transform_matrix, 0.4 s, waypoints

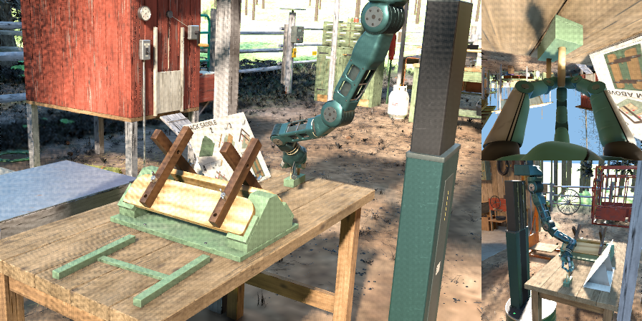R 479 -261 77, 41 -74 -53, 88 19 42, 6, tips 0 -12 151, 9 5 151, -9 5 151. Base. Camera -481 1747 641, 50 -83 -25, -85 -52 4
matrix: 0.213 0.885 0.414 0.479 0.644 0.191 -0.740 -0.261 -0.734 0.425 -0.529 0.077; gripper: 0.006; thumb: 0.000 -0.012 0.151; index: 0.009 0.005 0.151; middle: -0.009 0.005 0.151
base: 0.000 0.000 0.000

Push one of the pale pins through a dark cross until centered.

matrix: 0.236 0.881 0.410 0.481 0.656 0.166 -0.736 -0.253 -0.717 0.443 -0.539 0.121; gripper: 0.013; thumb: 0.000 -0.015 0.153; index: 0.013 0.007 0.152; middle: -0.013 0.007 0.153
